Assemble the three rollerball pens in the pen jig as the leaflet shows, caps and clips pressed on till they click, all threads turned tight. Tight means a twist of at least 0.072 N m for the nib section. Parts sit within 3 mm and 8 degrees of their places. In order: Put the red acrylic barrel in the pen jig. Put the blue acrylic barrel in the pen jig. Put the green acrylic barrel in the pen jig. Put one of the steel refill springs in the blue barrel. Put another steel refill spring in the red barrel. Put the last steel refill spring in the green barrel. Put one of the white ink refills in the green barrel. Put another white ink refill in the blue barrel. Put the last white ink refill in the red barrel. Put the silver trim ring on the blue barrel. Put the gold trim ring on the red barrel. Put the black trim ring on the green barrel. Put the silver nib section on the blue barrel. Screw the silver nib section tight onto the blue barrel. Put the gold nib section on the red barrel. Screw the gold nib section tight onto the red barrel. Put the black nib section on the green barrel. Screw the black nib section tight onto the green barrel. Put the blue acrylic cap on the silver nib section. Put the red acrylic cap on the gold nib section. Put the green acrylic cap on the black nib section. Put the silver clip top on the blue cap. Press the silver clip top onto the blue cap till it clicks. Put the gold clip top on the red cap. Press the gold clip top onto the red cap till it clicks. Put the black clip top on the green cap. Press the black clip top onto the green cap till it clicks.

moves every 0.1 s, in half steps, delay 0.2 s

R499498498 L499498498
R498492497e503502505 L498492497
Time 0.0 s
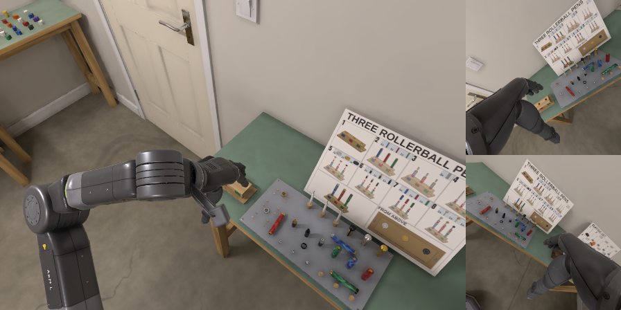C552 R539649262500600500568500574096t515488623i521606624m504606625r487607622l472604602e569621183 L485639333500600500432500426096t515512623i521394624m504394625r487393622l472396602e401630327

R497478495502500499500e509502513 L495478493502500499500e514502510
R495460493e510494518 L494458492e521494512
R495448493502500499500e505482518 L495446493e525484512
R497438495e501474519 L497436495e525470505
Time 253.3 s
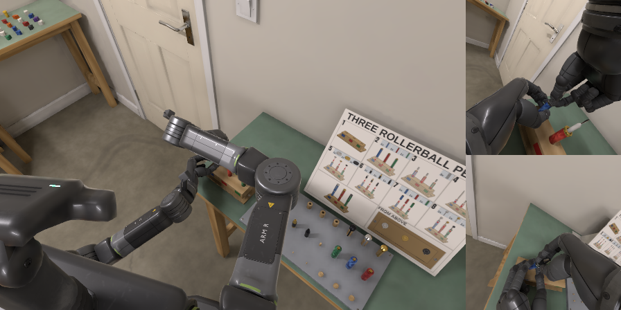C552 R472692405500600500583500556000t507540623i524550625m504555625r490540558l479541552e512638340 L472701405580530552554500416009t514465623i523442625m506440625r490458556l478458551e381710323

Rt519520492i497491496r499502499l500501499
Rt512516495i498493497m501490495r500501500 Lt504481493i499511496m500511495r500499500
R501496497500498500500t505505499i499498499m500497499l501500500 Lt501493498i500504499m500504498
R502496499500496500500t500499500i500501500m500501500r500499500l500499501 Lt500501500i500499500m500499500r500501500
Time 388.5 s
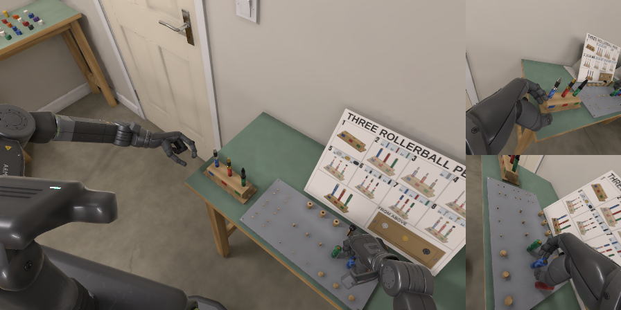C552 R566704320500600500490500600029t515525624i524569625m506569625r491540566l479539559e558646221 L450695403561557445433501426030t515475625i524431626m506431626r490460566l479461559e359621372

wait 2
Rt500504500i500497500m500497500
Rt500505500i500496500m500496500
Rt500505500m500496500
Rt500504500i500496500m500496500
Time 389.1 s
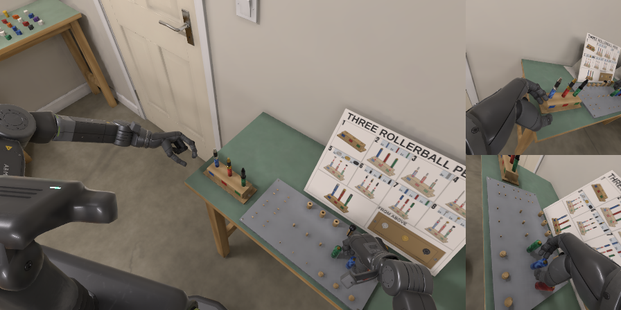C552 R565705321500600500490500600028t515525624i524569625m506569625r491540566l479539559e558646221 L450695404561557445433501426030t515475625i524431626m506431626r490460566l479461559e359621372

Rt500504500i500496500m500496500
Rt500504500i500496500m500496500
Rt500504500i500496500m500496500
Rt500504500i500496500m500495500
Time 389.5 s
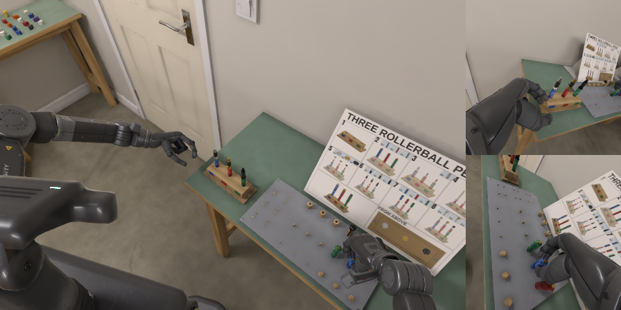C552 R565705321500600500490500600017t515531624i524564625m506563625r491540566l479539559e558646221 L450695404561557445433501426030t515475625i524431626m506431626r490460566l479461559e359621372

Rt500499500i500496500m500501500
Ri500495500m500501500
Rt500506498i499499500m500497499
Rt501513496i499498499m500494498r499500498l500500498
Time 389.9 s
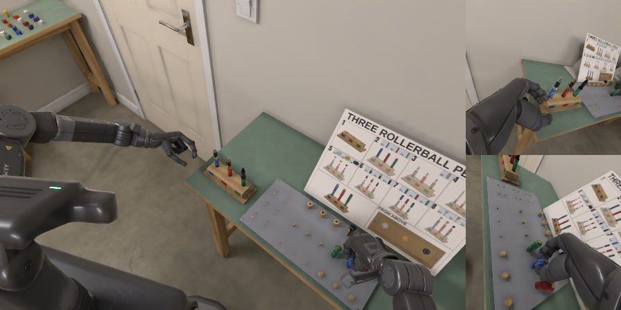C552 R565704321500600500490500600012t515532625i524560625m507561626r491540566l479539559e558646221 L450695404561557445433501426030t515475625i524431626m506431626r490460566l479461559e359621372

Rt501511497i499500499m500495499r500500497
Ri499498499l501500497
Rt501510498i499496499m499495498r500500497
Rt501510497i499495498m499494497r500500497l501501498
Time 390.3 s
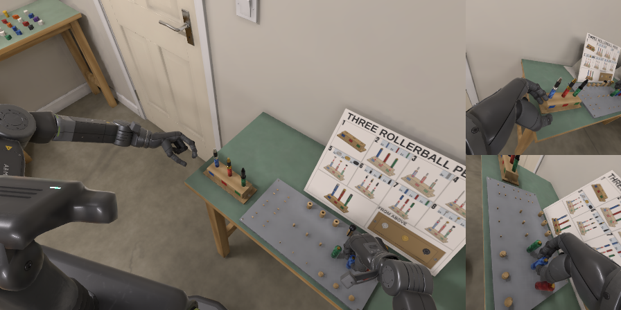C552 R565705321500600500490500600011t515534624i524560625m507561625r490540564l479539558e558646221 L450695404561557445433501426030t515475625i524431626m506431626r490460566l479461559e359621372

R497494499l500500498
R497482499r500500497l500500498
R497468499l500500498
R497458499
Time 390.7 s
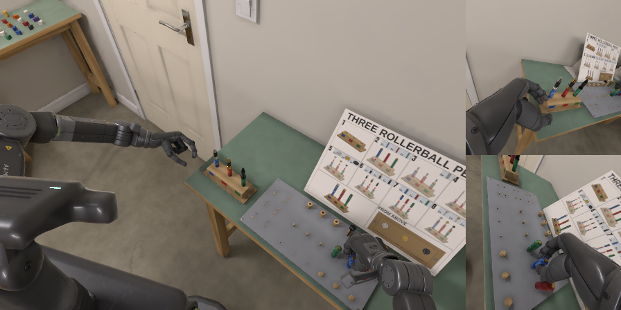C552 R565704321500600500490500600010t515534624i523559625m506560625r490540561l479540555e558646221 L450695404561557445433501426030t515475625i524431626m506431626r490460566l479461559e359621372

R497454499r500501498l500501498
R497450499
R490446507
R471440525t500510497r499501499l500501499
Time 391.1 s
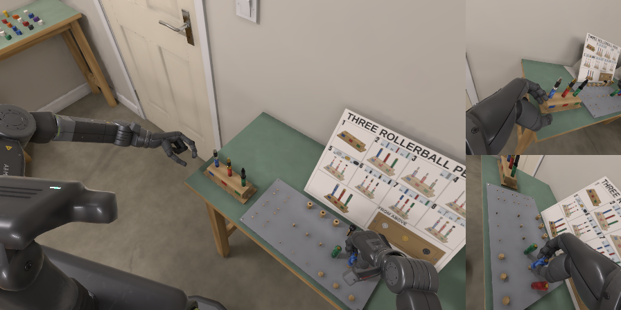C552 R565698321500600500490500600010t515534624i523559625m506560625r490540559l479540553e558646220 L450695404561557445433501426030t515475625i524431626m506431626r490460566l479461559e359621372

R448442545500498500500
R430454565
R418466575r500501499l500501499
R412474577
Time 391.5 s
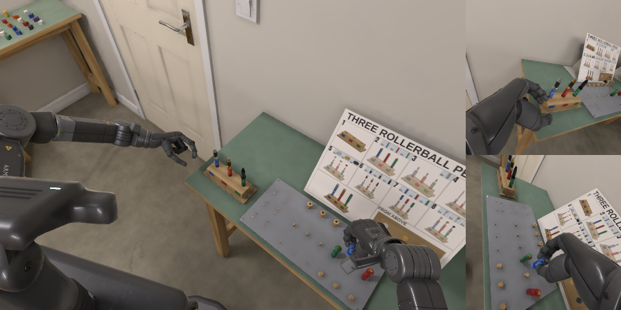C552 R561687325500600500490500599010t515534624i523559625m506560625r490541557l478541551e560643224 L450695404561557445433501426030t515475625i524431626m506431626r490460566l479461559e359621372

R412474577
R412474577
R412474577e519442608
R412472577e509438612
